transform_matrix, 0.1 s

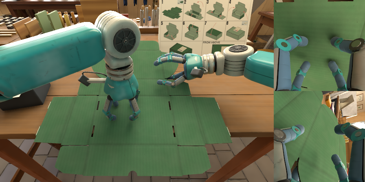R 542 -80 84, 22 93 -30, 90 -7 43, 72, tips 0 -42 123, 42 0 123, 0 43 123, -44 0 123. L 413 39 33, 0 1 -100, 71 70 1, 56, tips 0 35 123, 35 0 123, 0 -35 123, -34 0 123. Base. Head 0 42. Camera 160 0 334, 74 0 -67, 0 -100 0
right matrix: -0.376 0.901 0.216 0.542 0.360 -0.073 0.930 -0.080 0.854 0.428 -0.296 0.084; gripper: 0.072; thumb: 0.000 -0.042 0.123; index: 0.042 0.000 0.123; middle: 0.000 0.043 0.123; ring: -0.044 0.000 0.123
left matrix: -0.703 0.711 0.000 0.413 0.711 0.703 0.010 0.039 0.007 0.007 -1.000 0.033; gripper: 0.056; thumb: 0.000 0.035 0.123; index: 0.035 0.000 0.123; middle: 0.000 -0.035 0.123; ring: -0.034 0.000 0.123
base: 0.000 0.000 0.000
head: 0.000 0.731

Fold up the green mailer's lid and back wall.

right matrix: -0.376 0.901 0.216 0.542 0.359 -0.073 0.930 -0.080 0.854 0.428 -0.296 0.084; index: 0.043 0.000 0.123; middle: 0.000 0.044 0.123; ring: -0.043 0.000 0.123
left matrix: -0.704 0.710 0.003 0.419 0.710 0.704 0.010 0.039 0.005 0.009 -1.000 0.017; ring: -0.035 0.000 0.123
